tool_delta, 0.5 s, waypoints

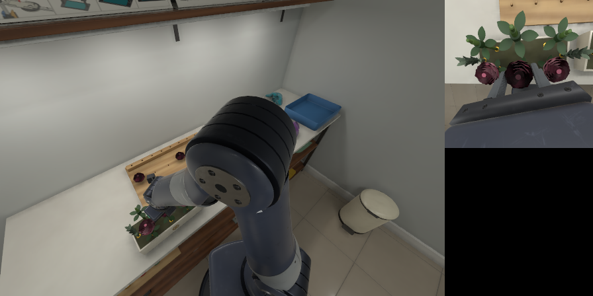R -220 608 257, -25 95 19, 59 -1 81, 53. Base. Camera 774, 0 72 69, 100 0 0

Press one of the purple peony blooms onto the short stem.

R500500501500499500513 B500500500
